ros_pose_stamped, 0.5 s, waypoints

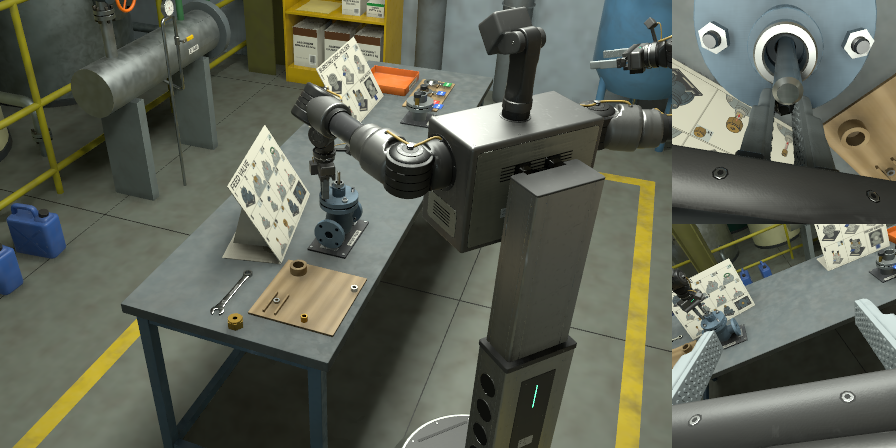R 334 -521 1393, 82 49 -29, 50 -87 -4, 110. L 636 210 977, 0 0 -100, -97 23 0, 16. Base. Camera -1101 979 2118, 76 -35 -55, -42 -91 0
right_pose: {position: {x: 0.3340, y: -0.5205, z: 1.3933}, orientation: {x: -0.779, y: -0.195, z: -0.571, w: 0.171}}
right_gripper: {position: 0.1100}
left_pose: {position: {x: 0.6365, y: 0.2095, z: 0.9772}, orientation: {x: -0.621, y: 0.784, z: 0.000, w: 0.000}}
left_gripper: {position: 0.0158}
base: {forward: 0.0000, left: 0.0000, turn_left: 0.000}

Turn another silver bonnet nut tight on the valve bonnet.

right_pose: {position: {x: 0.3336, y: -0.5208, z: 1.3934}, orientation: {x: -0.779, y: -0.195, z: -0.571, w: 0.171}}
left_pose: {position: {x: 0.6360, y: 0.2097, z: 0.9768}, orientation: {x: -0.666, y: 0.746, z: 0.000, w: 0.000}}
left_gripper: {position: 0.0308}
